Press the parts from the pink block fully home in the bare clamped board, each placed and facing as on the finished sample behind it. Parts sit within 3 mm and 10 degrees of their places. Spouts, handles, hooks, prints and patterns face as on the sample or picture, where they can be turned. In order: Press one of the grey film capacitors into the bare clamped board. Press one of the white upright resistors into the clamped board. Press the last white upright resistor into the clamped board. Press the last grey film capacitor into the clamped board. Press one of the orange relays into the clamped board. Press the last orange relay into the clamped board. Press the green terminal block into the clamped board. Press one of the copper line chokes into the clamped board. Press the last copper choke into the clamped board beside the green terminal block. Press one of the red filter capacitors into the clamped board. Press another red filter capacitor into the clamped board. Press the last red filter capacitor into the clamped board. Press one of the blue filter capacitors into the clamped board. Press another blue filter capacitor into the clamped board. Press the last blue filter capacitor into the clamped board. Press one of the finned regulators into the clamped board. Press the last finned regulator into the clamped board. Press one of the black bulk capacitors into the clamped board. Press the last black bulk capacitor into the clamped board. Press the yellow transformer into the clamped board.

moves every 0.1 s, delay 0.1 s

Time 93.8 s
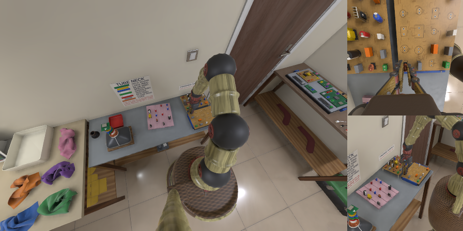C561 R545733390500600500532500405009e545572338

hold
R499498499
hold
hold
hold
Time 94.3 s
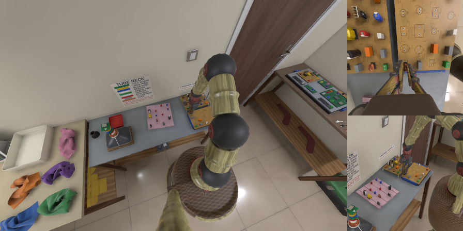C561 R545733389500600500532500405009e545572338

R500501499
R500503498
R500505498
R500504499
R500505499
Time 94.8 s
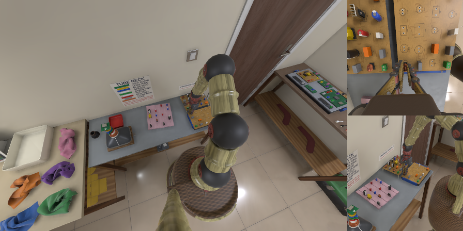C561 R545735389500600500532500405009e544573339

R500507498
R500509497
R500512496
R500512496
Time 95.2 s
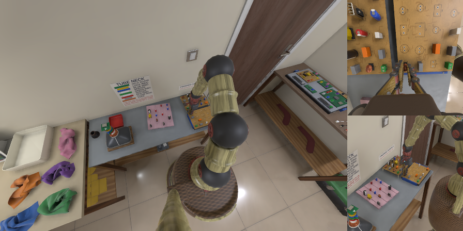C561 R544736390500600500532500405009e544575341

R500512496
R500513495
hold
hold
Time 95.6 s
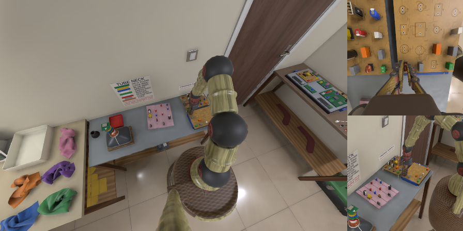C561 R544737391500600500532500405009e544575342

R500507497
R500503498
R500500498
R500498499
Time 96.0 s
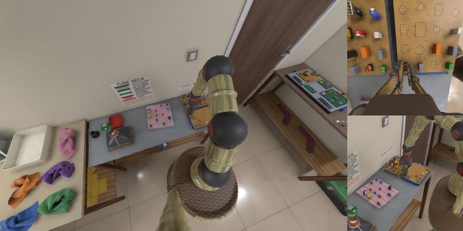C561 R544737390500600500532500405009e544575341

R500497499
hold
hold
R500498499500500500511
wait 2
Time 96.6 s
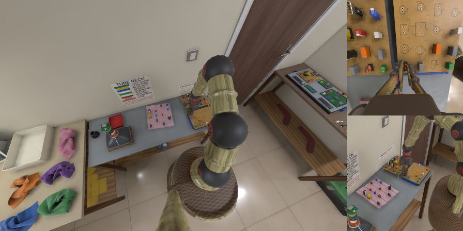C561 R544737389500600500532500405009e544575340

hold
hold
R500499499
hold
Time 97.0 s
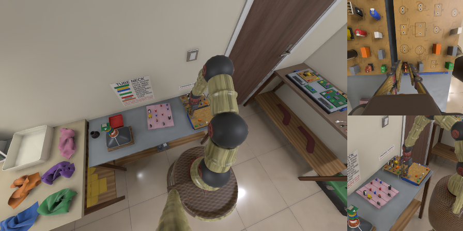C561 R544737389500600500532500405021e544575340

hold
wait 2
R500492499
R499484499
R495473499500498500500
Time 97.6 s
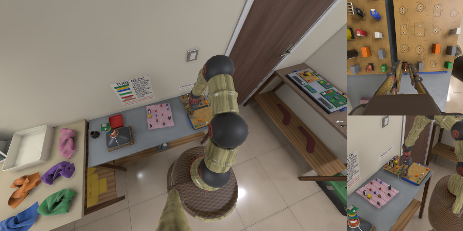C561 R544735389500600500532500405021e544574339

R489468496500495500500
R474476493500488500500
R458488491500481500504
R448497489499475500500
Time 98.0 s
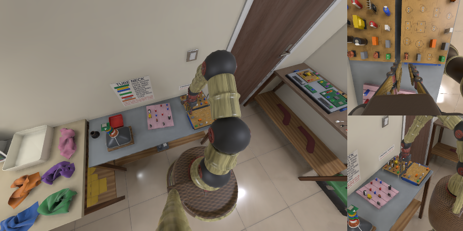C561 R536725388500600500544500410021e541566334

R445499488500471500500
R444499487500470501500
R444498487500470501500
R444498488500470501500
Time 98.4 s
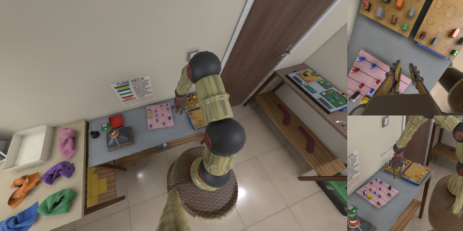C561 R513725383501600500577500436025e528565330

R444499487499470501500
R444499488499470501500
R444499488500470501500
R444499488500471501500
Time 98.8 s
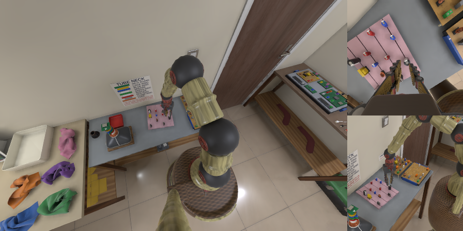C561 R489725378501600500597499475025e514566327

R447500487500472501500
R455504489500477501500
R466507493500484501500
R482511496499491501500
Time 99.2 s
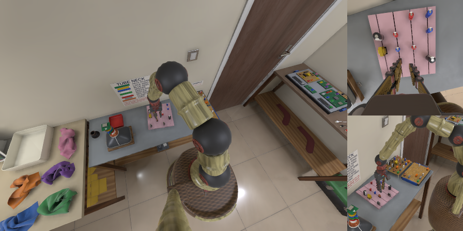C561 R468726374501600500599498512025e502569324

R494512498
R500508499
hold
hold
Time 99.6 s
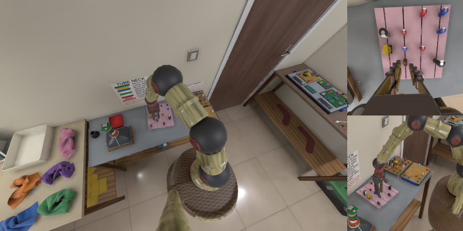C561 R465730373501600500598499517025e498573325

hold
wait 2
R502498500
hold
hold
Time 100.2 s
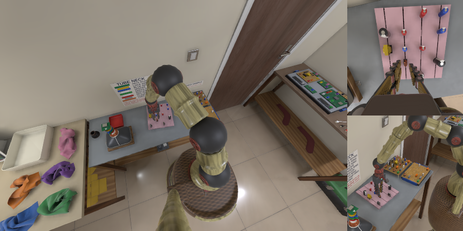C561 R465730373501600500598499517025e498573325

hold
R501503499
R502508499
R502513499
R501514500
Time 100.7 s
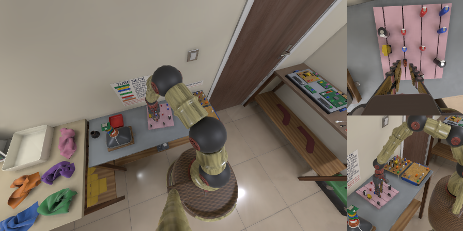C561 R465732373501600499598499517025e497575326

R501513500
R501510499501500501475
R501506499
R501503498500500500500
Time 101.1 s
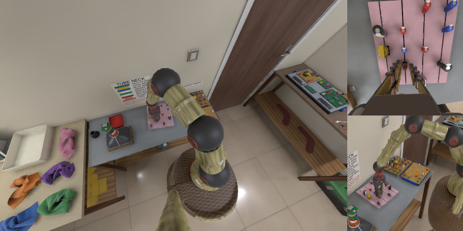C561 R465738373500600500598500517025e496579328

R501500499
hold
hold
hold
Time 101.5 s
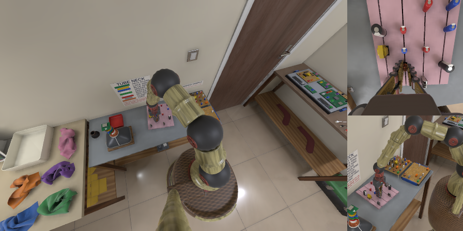C561 R465740373500600500598500517011e496580329

R501493499
R501485499
R502470500
R504460499500501500500
